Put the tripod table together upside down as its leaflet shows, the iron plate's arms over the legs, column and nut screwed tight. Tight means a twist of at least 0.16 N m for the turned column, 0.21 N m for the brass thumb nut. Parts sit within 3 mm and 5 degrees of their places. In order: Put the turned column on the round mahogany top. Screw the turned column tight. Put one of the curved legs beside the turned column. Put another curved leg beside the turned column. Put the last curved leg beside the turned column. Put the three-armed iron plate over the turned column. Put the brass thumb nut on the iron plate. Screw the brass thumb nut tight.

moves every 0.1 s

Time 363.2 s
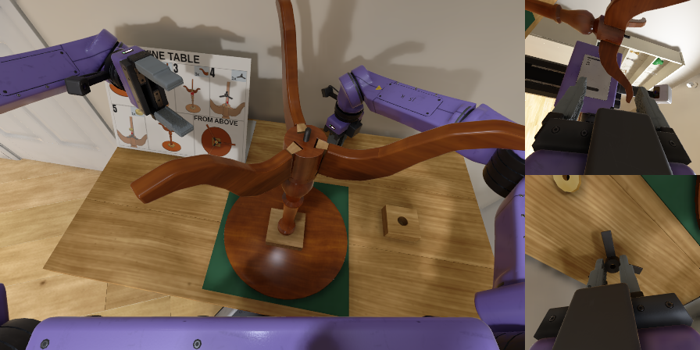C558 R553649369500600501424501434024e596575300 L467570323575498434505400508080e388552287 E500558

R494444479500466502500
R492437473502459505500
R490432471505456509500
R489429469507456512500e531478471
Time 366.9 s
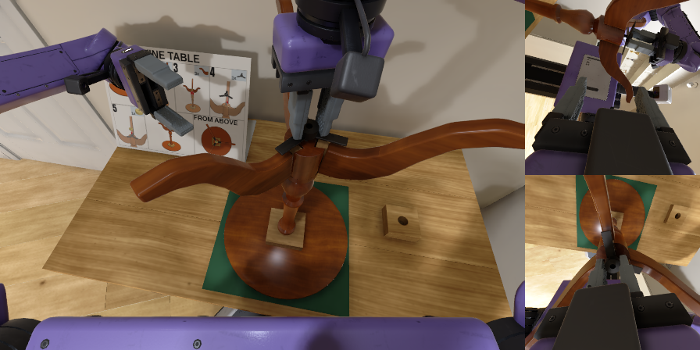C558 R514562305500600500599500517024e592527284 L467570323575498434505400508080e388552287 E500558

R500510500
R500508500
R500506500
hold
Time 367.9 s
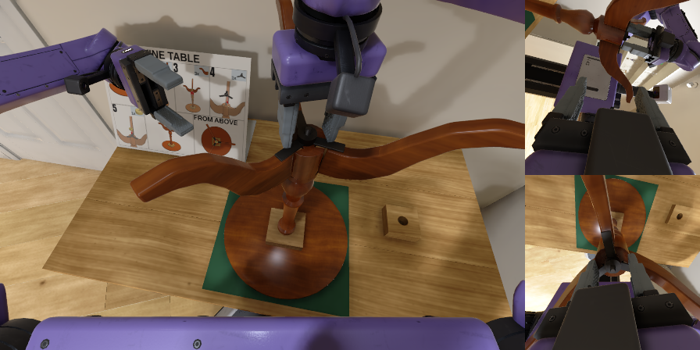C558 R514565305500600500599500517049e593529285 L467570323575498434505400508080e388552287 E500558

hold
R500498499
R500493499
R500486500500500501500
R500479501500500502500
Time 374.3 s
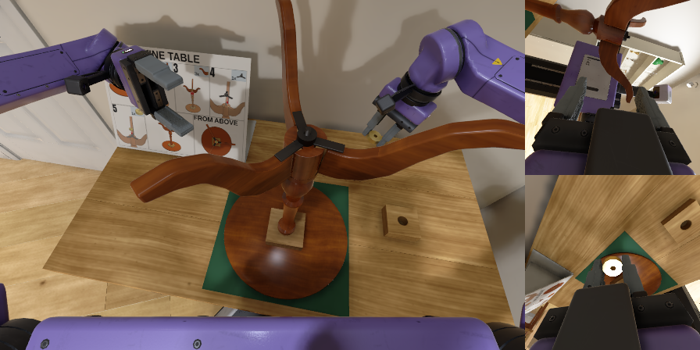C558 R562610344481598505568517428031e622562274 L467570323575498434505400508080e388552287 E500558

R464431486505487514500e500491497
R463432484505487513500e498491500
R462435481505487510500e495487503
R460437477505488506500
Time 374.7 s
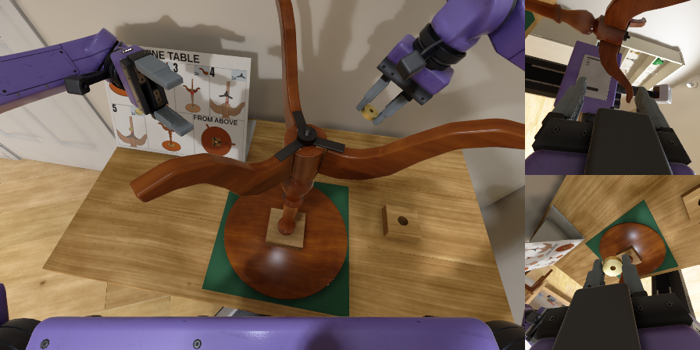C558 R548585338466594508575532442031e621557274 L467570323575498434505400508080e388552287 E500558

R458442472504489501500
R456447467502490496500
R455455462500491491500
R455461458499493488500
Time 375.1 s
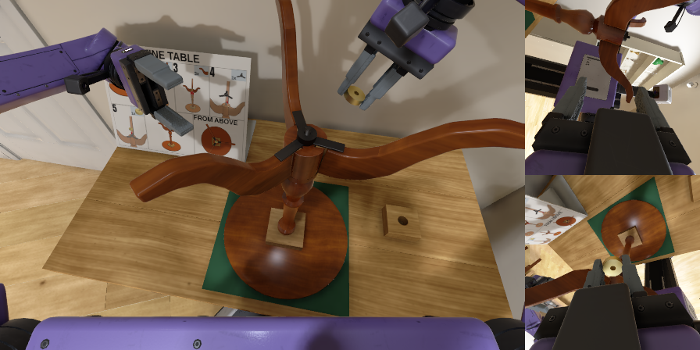C558 R534568328470595507582529451031e614546278 L467569323575498434505400508080e388552287 E500558

R455470455499494485500
R458476455498495484500
R464485460497496486500
R472491468497497488500
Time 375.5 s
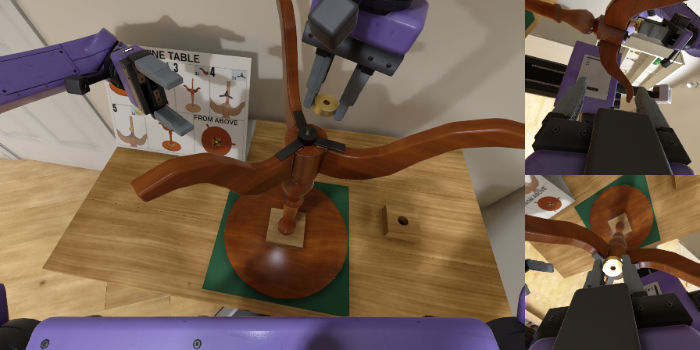C558 R519559312489599503589512457031e600532283 L467569323575498434505400508080e388552287 E500558

R481498477497498491500
R488501485498499493500
R493503491499499495500
R497503495499499497500
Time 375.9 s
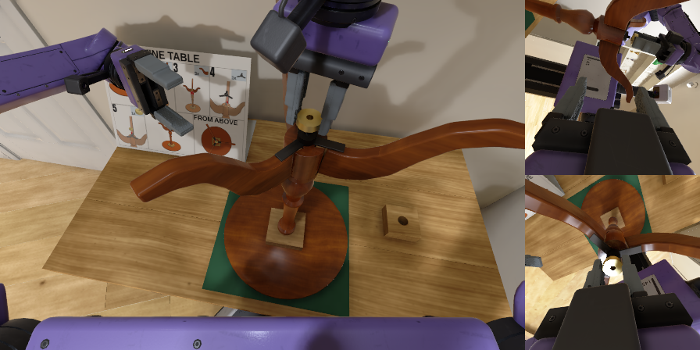C558 R513558305499600500591501458031e592527284 L467569323575498434505400508080e388552287 E500558

R499502498
hold
hold
hold
R501499501
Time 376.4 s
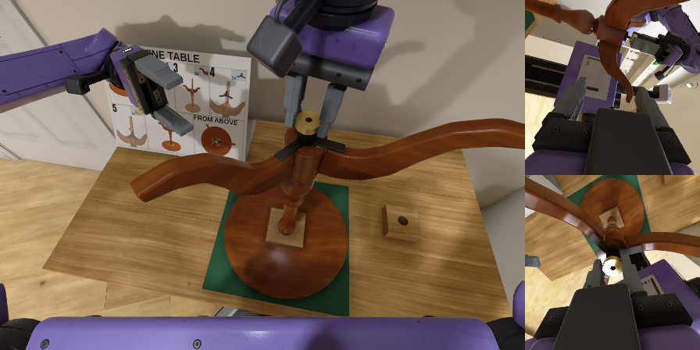C558 R513559305500600500591500459031e591527285 L467569323575498434505400508080e388552287 E500558

R502500502499500500500
hold
R501502501
R501503500
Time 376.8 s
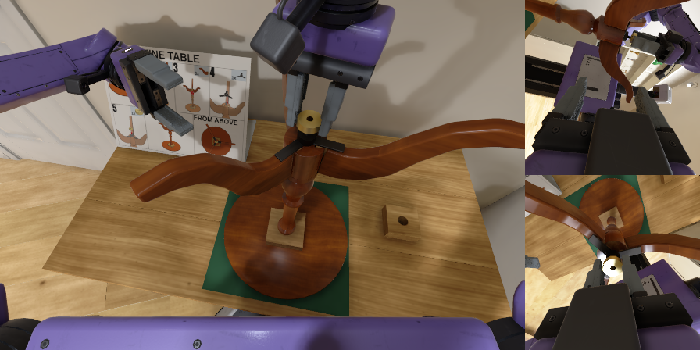C558 R513559305500600499591500459031e591527285 L467569323575498434505400508080e388552287 E500558

R500504500
R500504500
R500504500
hold
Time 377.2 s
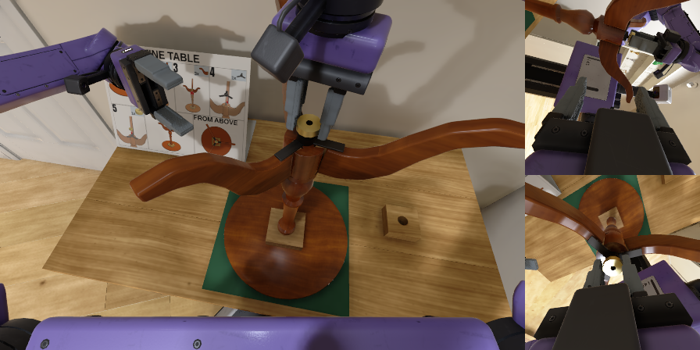C558 R513561305500600499591499459031e592528285 L467569323575498434505400508080e388552287 E500558

hold
hold
R500501500500515500500
R500501499500532501500
R500501499500550501500
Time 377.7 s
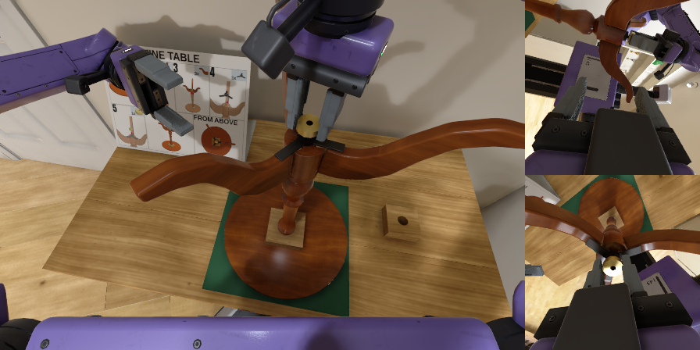C558 R514561305500600499586500450031e592528285 L467569323575498434505400508080e388552287 E500558

R500501498501561500500
R500501498501568500500e502505503
R500501497501570500500
R499501497501571501500
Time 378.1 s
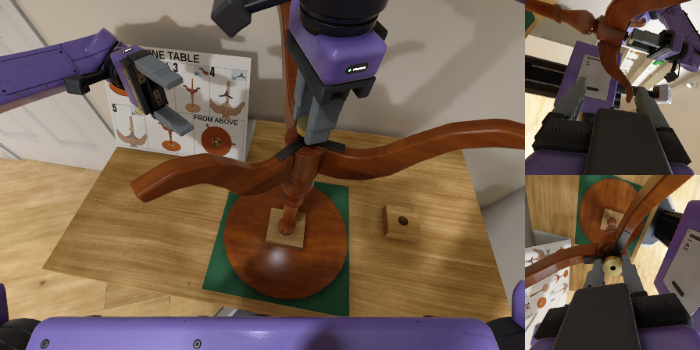C558 R514561305499600500516500401031e593529285 L467570323575498434505400508080e388552287 E500558

R499501497501571501500
R498501497501571500500
R498501496501570500500
R497501497501570500500
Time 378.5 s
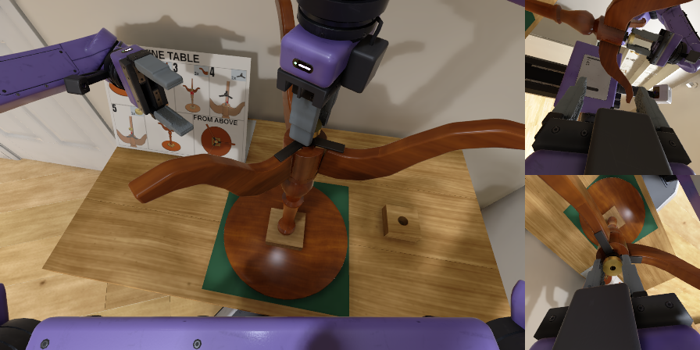C558 R513561305499600502433501426031e592529286 L467569323575498434505400508080e387552287 E500558

R497501497501570500500
R496501497501571500500e494502505
R496501498501571500500e494503506
R496501499500571500500e494503507
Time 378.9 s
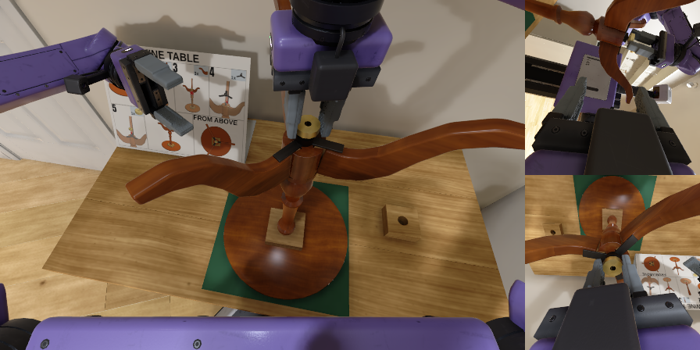C558 R513561304501600503400501495031e591529287 L467569323575498434505400508080e387552287 E500558

R497501500500570500500e495503506
R497501500500570500500
R497501500500570500500
R497501501501571500500
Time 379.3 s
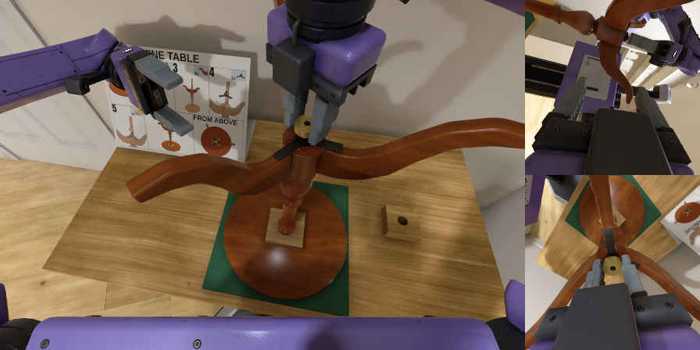C558 R513561305503600501442501581031e589531289 L467570323575498434505400508080e387552287 E500558

R497501501501571500500
R498501501501571500500
R498501502501569501500
R498501502501560501500
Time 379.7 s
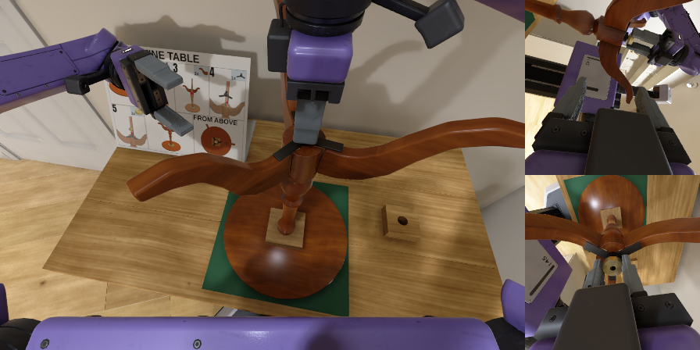C558 R513561305504600499527500596031e589532291 L467569323575498434505400508080e387552287 E500558

R498501501501549501500
R498501501501530500500
R498501501501514500500
hold
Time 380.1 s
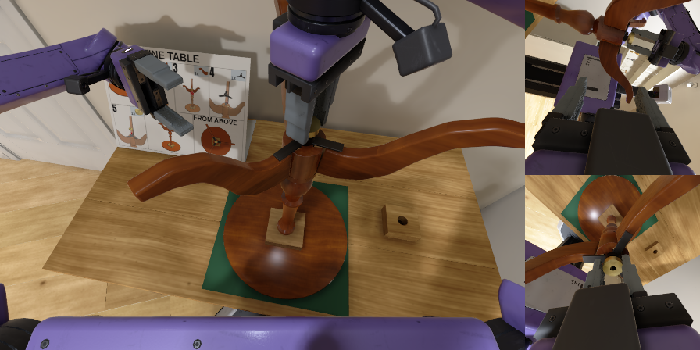C558 R513561305503600498565500576031e589534292 L467569323575498434505400508080e387552287 E500558

hold
hold
R498501501501500500516
hold
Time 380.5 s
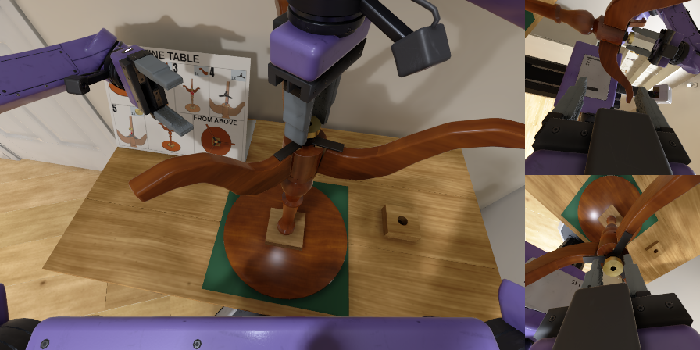C558 R513561305503600498566500575047e589534292 L467569323575498434505400508080e387552287 E500558

hold
hold
R500499499500492500500
R500500499500476500500
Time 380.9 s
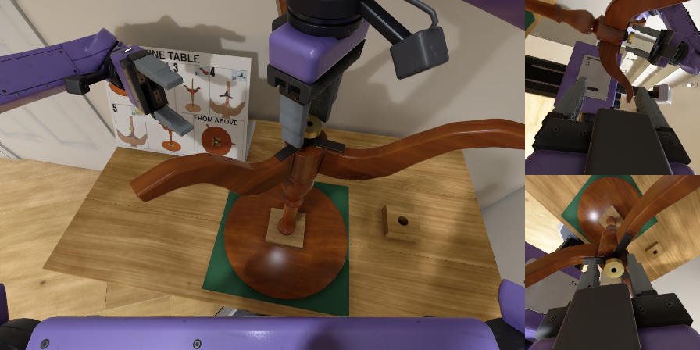C558 R513561305503600499566499575047e589534292 L467569323575498434505400508080e388552287 E500558

R499500499500458500500
R499500499499443501500
R500499498499434501500
R501500499499431501500
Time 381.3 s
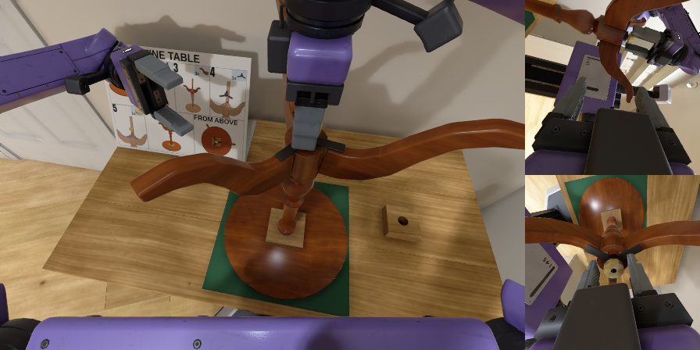C558 R512561305502600500506500600047e590532290 L467570323575498434505400508080e388552287 E500558

R501500499500430500500
R501500499500430500500
R500499499499430500500
R501500499499430500500e502499498
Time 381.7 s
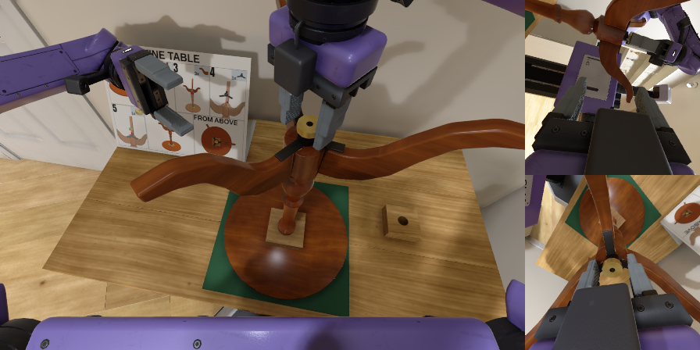C558 R513561305502600501434501575047e591530288 L467570323575498434505400508080e388552287 E500558

R501500500499430500500
R501500500499430500500
R501500500499430500500
R500500500499430500500
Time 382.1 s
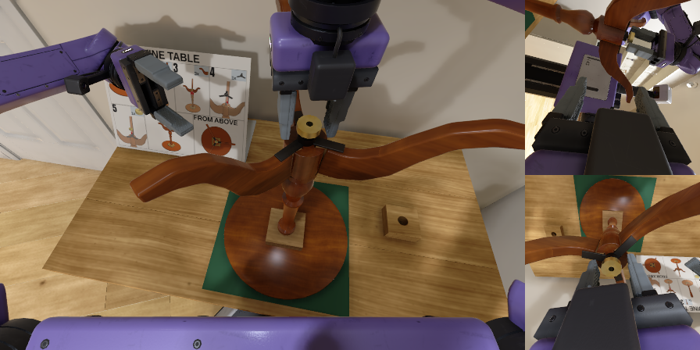C558 R513561305501600501401501484047e591530287 L467570323575498434505400508080e388552287 E500558

R500500500499430500500
R500500500499430500500
R500499500499430500500
R500499500499430500500
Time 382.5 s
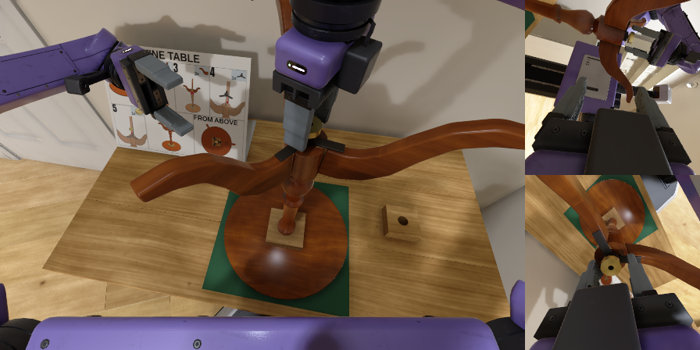C558 R513561305501600500451501413047e591528286 L467570323575498434505400508080e388552287 E500558

R500500500499430500500
R500500500499430500500
R500500500499430500500
R500500500500430500500
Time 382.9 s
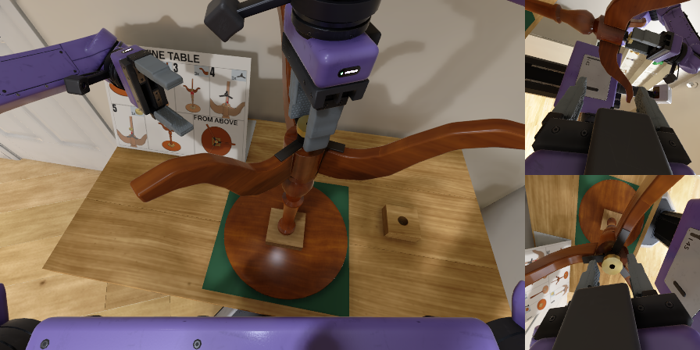C558 R513561305501600500526500403047e591527285 L467570323575498434505400508080e388552287 E500558

R500500500500430500500
R500500500500430500500e500501501
R500500500499435499500
R501500500499443499500
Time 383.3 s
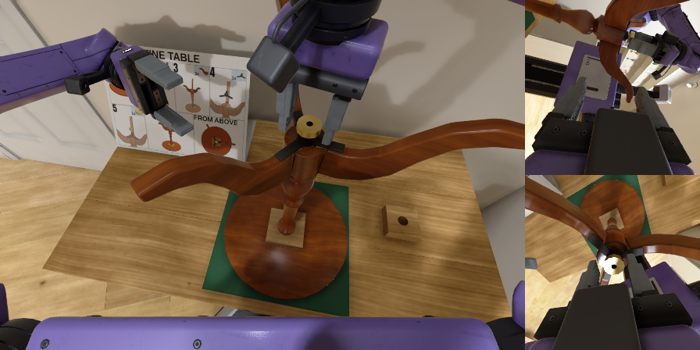C558 R513561305501600500595499469047e591527285 L467570323575498434505400508080e388552287 E500558

R500500500500458500500
R500500500500477500500
R500500500500492500460
R500500500500499500460
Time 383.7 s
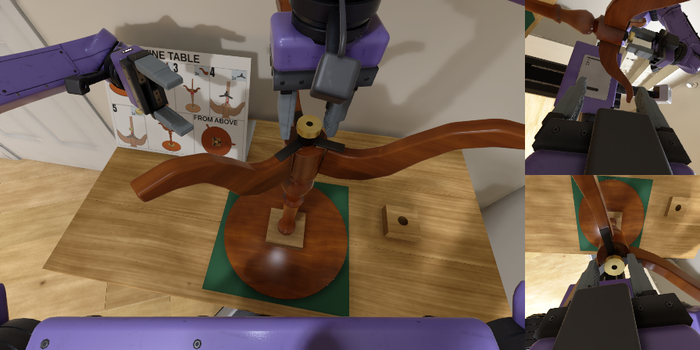C558 R513562305501600500600499506036e591527285 L467570323575498434505400508080e388552287 E500558

R500500500500501500465
hold
R498499500500507500500
R498499500500517500500
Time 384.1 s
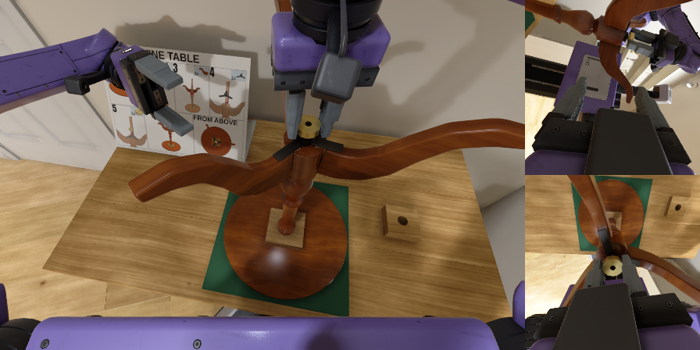C558 R513562305501600500600499504031e591527285 L467570323575498434505400508080e387552287 E500558

R499499500500534500500
R498499500501550500500
R498499500501562500500
R498499500501566500500
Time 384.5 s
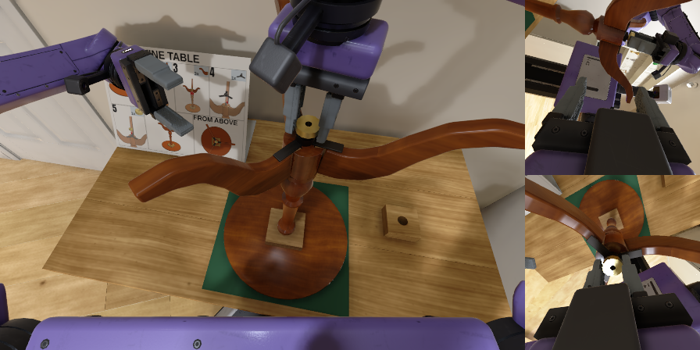C558 R513562305501600500587499451031e591527285 L467570323575498434505400508080e387552287 E500558

R499499500501568500500
R499499499501568500500e499503503
R499499499501568500500
R499499499501568500500
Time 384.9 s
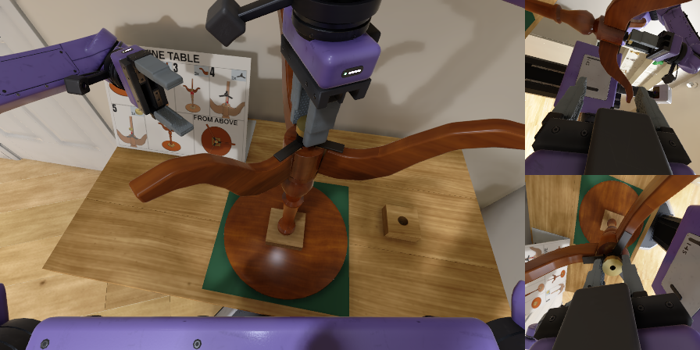C558 R513562305501600500531500405031e591528286 L467570323575498434505400508080e388552287 E500558

R499499499501568500500
R499499499501568500500
R499499499502567500500
R499499499502567500500
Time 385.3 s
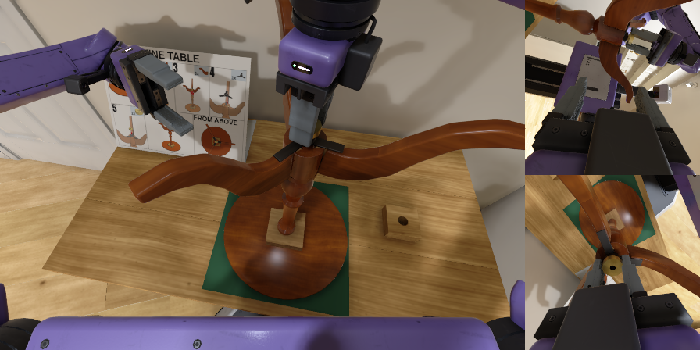C558 R513562305501600499440500420031e591529286 L467570323575498434505400508080e387552287 E500558

R499499499502568500500
R499499499501568500500e499504504
R499499498501568500500
R498499498501568500500
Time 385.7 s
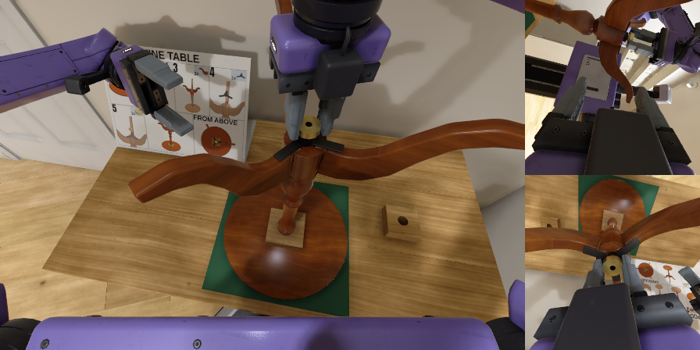C558 R513562305501600500400501492031e591530287 L467570323575498434505400508080e387552287 E500558

R498499498501568500500
R498499498501568500500
R498500499500568500500
R498500499500567500500
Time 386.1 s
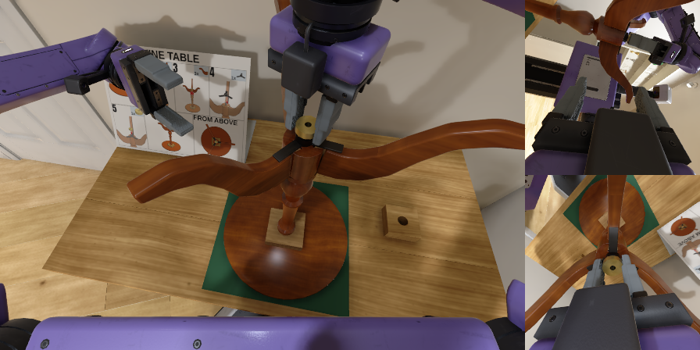C558 R513562305501600501422500562031e591531288 L467570323575498434505400508080e387552287 E500558

R498500499500567500500e498507506
R498500499501568500500
R498500499501568500500
R498500499501568500500
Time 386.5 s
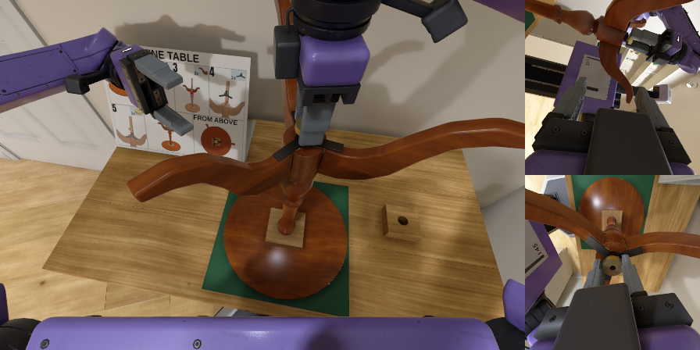C558 R513562305501600500506500600031e590533290 L467569323575498434505400508080e387552287 E500558

R498499499501561501500
R497499499501550501500
R498499499501533500500
R498499499501517500500
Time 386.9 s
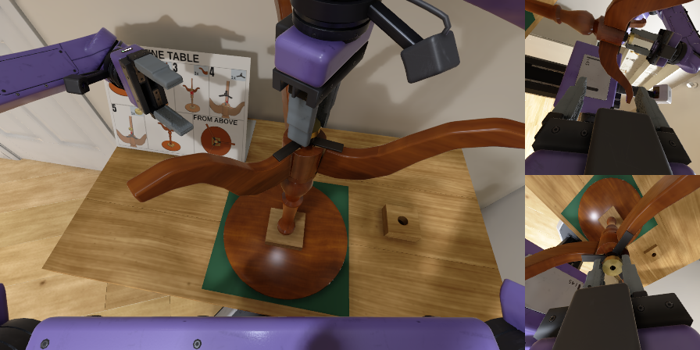C558 R513562305501600500565500576031e590535291 L467569323575498434505400508080e387552287 E500558

hold
hold
hold
R498499500501501500516
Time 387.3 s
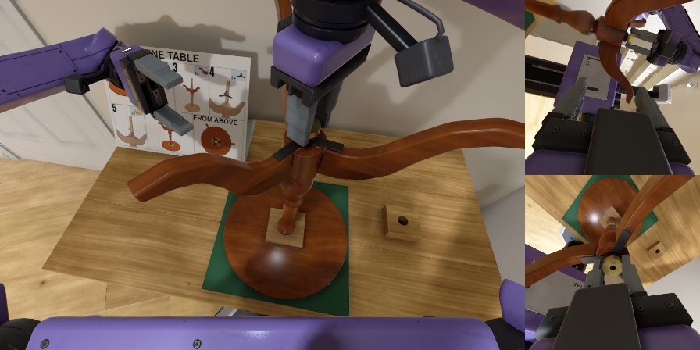C558 R513562305501600500569500572031e590535291 L467569323575498434505400508080e387552287 E500558

hold
hold
hold
R501500500500491500500
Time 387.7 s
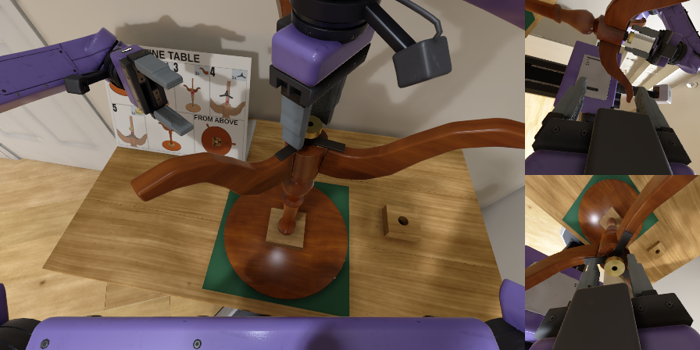C558 R513561305501600501569499572047e591535291 L467569323575498434505400508080e388552287 E500558

R501500500500476500500
R500500499499458500500
R499500499499443500500
R500500500499434500500
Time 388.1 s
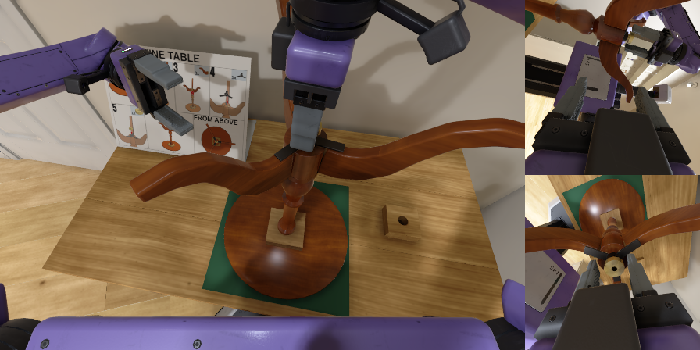C558 R513561305501600500521500598047e591533290 L467569323575498434505400508080e388552287 E500558

R500500500500431500500
R500500500500430500500
R500500500500430500500
R500500500499430500500
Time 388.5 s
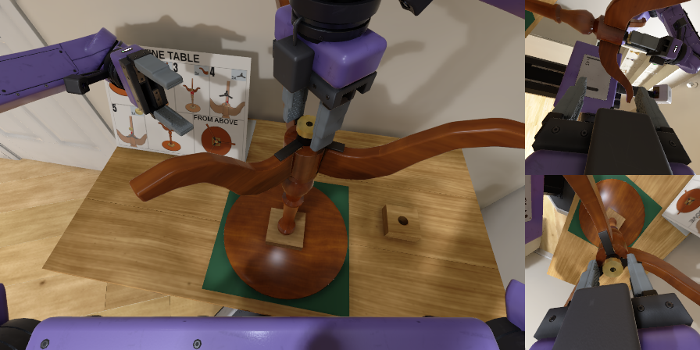C558 R513562305501600500437500577047e591531289 L467569323575498434505400508080e388552287 E500558

R500500500499430500500
R500500500500430500500
R500499500500430500500
R500499500500430500500
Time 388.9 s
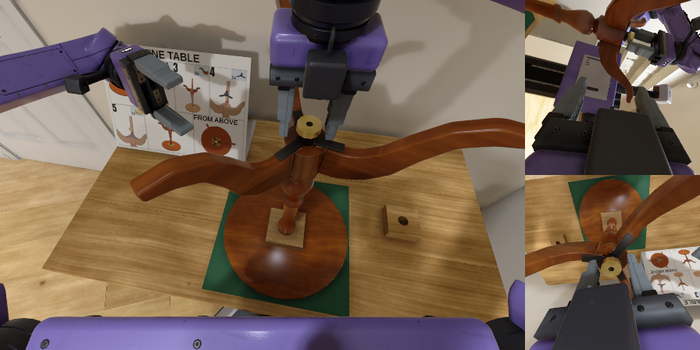C558 R513562305501600500401501510047e591530287 L467569323575498434505400508080e388552287 E500558

R501500500499430500500e500499500
R500500500499430500500
R500500500499430500500
R500500500500430500500
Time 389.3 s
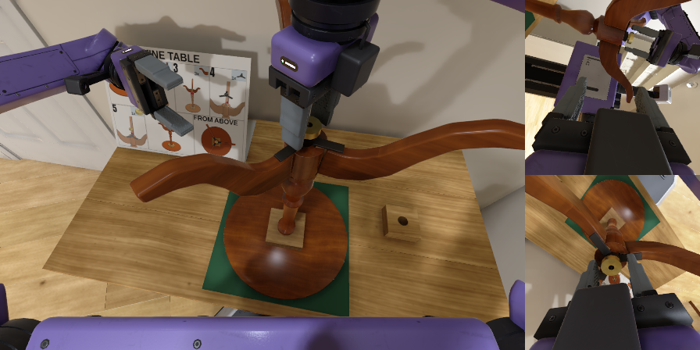C558 R513562305501600500438501422047e591529287 L467570323575498434505400508080e388552287 E500558

R500500499500430500500
R500500499500430500500
R500500500499430500500
R501500500499430500500
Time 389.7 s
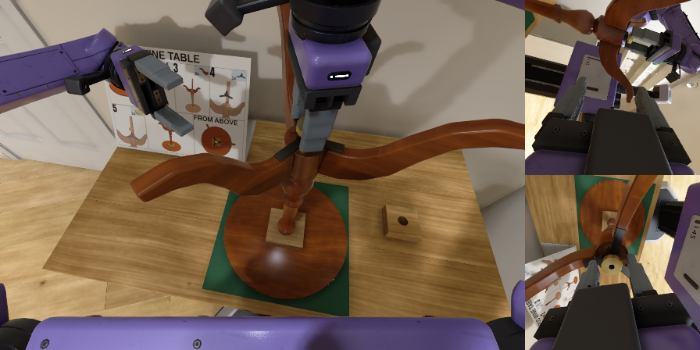C558 R513562305501600500522500402047e591528286 L467570323575498434505400508080e388552287 E500558

R500499500499430500500
R500499500499430500500
R500500500500430500500
R500500500500434500500
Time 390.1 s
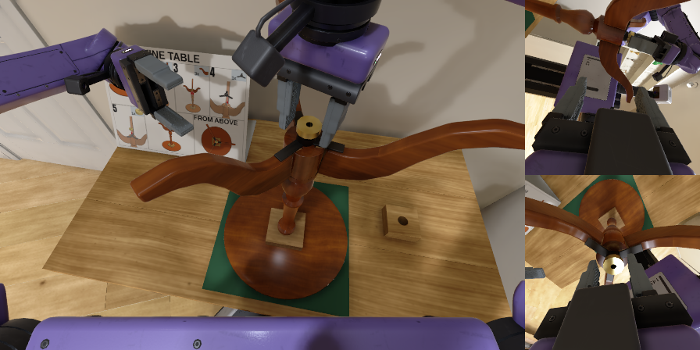C558 R513562305501600501590500456047e592527285 L467570323575498434505400508080e388552287 E500558

R500500500500443499500
R500500500499459499500
R500500500499478500500
R500500500500492500460
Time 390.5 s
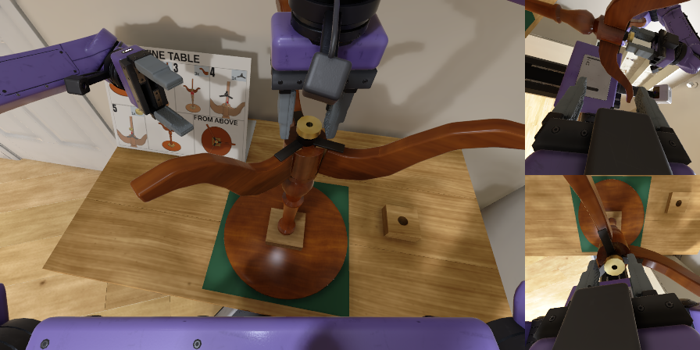C558 R513562305501600500600499501047e591527284 L467570323575498434505400508080e388552287 E500558

R501500500500499500460
R500500500500500500460
R499500499500500500490
R498499499500509500490
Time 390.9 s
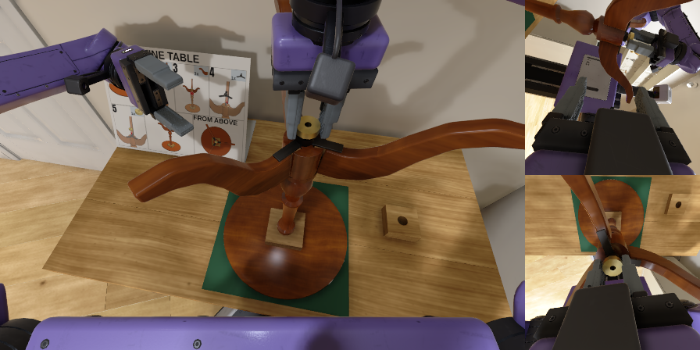C558 R513562305501600500600499502031e591527284 L467570323575498434505400508080e387552287 E500558

R498499499500524500490e499503503
R499499499500543500500
R498499499501557500500
R498499499501566500500
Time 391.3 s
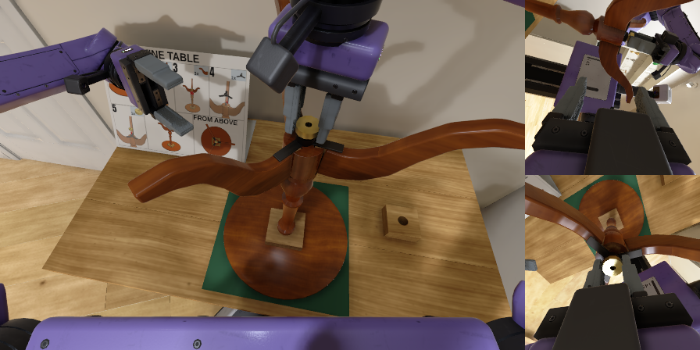C558 R513562305501600500591499458031e591528285 L467569323575498434505400508080e387552287 E500558

R499499499501570500500
R499499500501571500500
R499499499501571500500
R499499499501571500500
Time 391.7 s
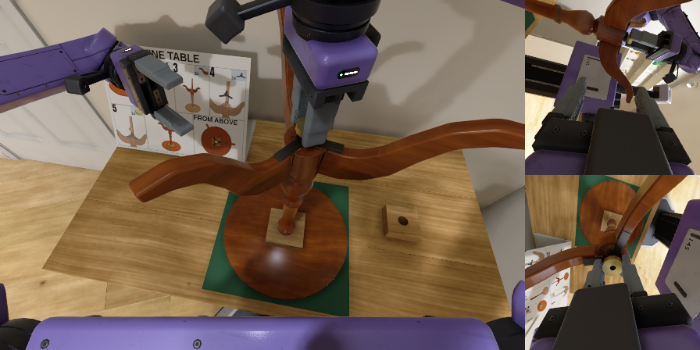C558 R513562305501600500525500403031e591528285 L467569323575498434505400508080e388552287 E500558

R499499499501571501500e500504504
R499499499501571500500
R499499499502571500500
R499499499502571500500
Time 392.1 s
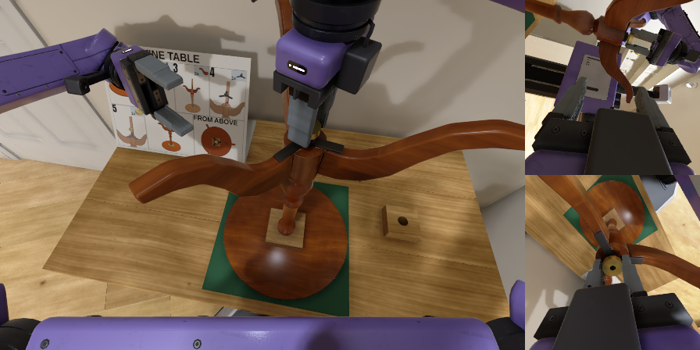C558 R513562305501600499441500420031e591529286 L467570323575498434505400508080e387552287 E500558

R499499499502571500500
R499500499501571500500
R498500499501571500500
R498500499501571499500e498504505
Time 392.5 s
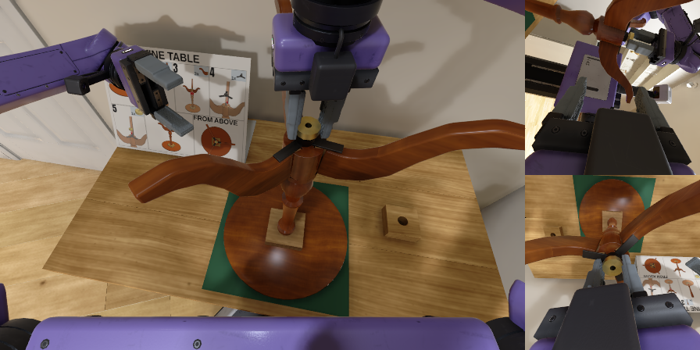C558 R513562305500600500400500507031e591530287 L467570323575498434505400508080e387552287 E500558

R498500499501571499500
R499500499501571500500
R498500499501571500500
R498500499500571500500
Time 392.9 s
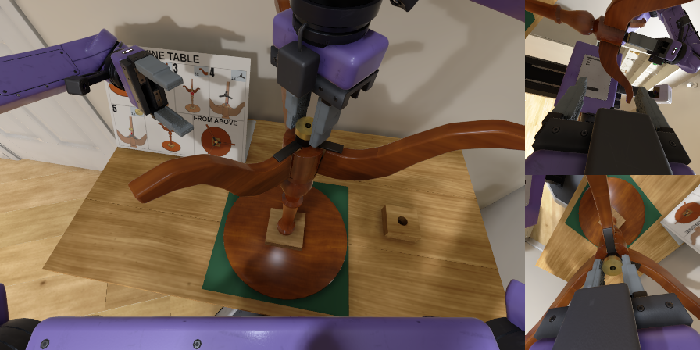C558 R513562305501600501443500582031e591532289 L467570323575498434505400508080e387552287 E500558

R498500499500571500500
R498500499501571500500
R498500499501571500500
R498500499501567500500
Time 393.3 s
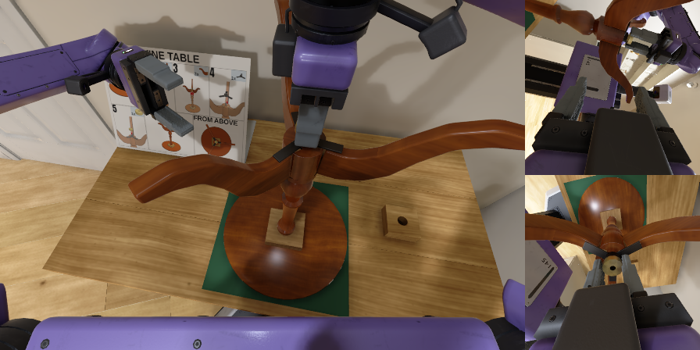C558 R513562305501600500517500598031e591533290 L467570323575498434505400508080e387552287 E500558

R498500499501558501500e498508506
R498500499501542500500
R498499499501523500500
hold
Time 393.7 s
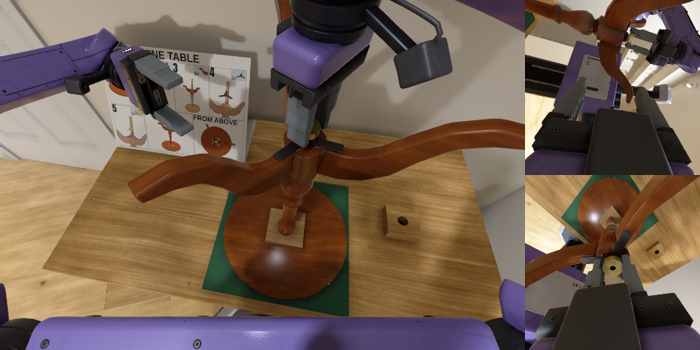C558 R513562305501600500568499573031e590535291 L467570323575498434505400508080e387552287 E500558

hold
R498499499501501500500
hold
hold
R498500500501500500516
